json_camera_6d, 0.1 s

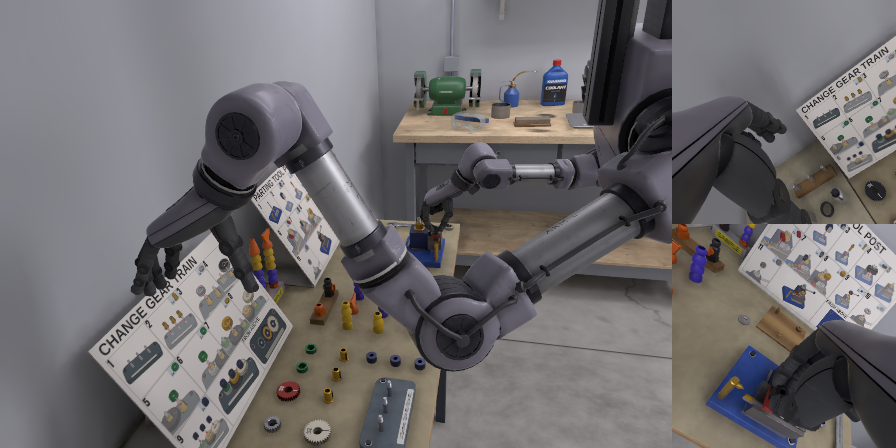R 283 9 1395, 7 89 45, -96 -6 28, 8, tips 15 38 124, 22 61 126, 5 61 126, -12 43 56, -28 40 51. L -159 67 612, 8 89 45, 96 5 -28, 96, tips 15 12 123, 26 -105 124, 5 -106 125, -16 -106 122, -40 -102 103. Base. Camera 759, -8 -89 -45
{"right": {"position": [0.283, 0.009, 1.395], "rotation": [-0.274, 0.451, -0.850, -0.959, -0.062, 0.276], "gripper": 0.008, "thumb": [0.015, 0.038, 0.124], "index": [0.022, 0.061, 0.126], "middle": [0.005, 0.061, 0.126], "ring": [-0.012, 0.043, 0.056], "little": [-0.028, 0.040, 0.051]}, "left": {"position": [-0.159, 0.067, 0.612], "rotation": [0.275, -0.455, 0.847, 0.958, 0.055, -0.282], "gripper": 0.096, "thumb": [0.015, 0.012, 0.123], "index": [0.026, -0.105, 0.124], "middle": [0.005, -0.106, 0.125], "ring": [-0.016, -0.106, 0.122], "little": [-0.040, -0.102, 0.103]}, "base": [0.000, 0.000, 0.000]}

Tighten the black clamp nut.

{"right": {"position": [0.285, 0.008, 1.396], "rotation": [-0.277, 0.451, -0.848, -0.958, -0.063, 0.280], "gripper": 0.000, "thumb": [0.018, 0.053, 0.118], "index": [0.021, 0.049, 0.122], "middle": [0.005, 0.049, 0.121], "ring": [-0.012, 0.042, 0.056], "little": [-0.027, 0.040, 0.051]}, "left": {"position": [-0.159, 0.068, 0.612], "rotation": [0.275, -0.455, 0.847, 0.958, 0.055, -0.282], "gripper": 0.096, "thumb": [0.015, 0.012, 0.123], "index": [0.026, -0.105, 0.124], "middle": [0.005, -0.106, 0.125], "ring": [-0.016, -0.106, 0.122], "little": [-0.040, -0.102, 0.103]}, "base": [0.000, 0.000, 0.000]}
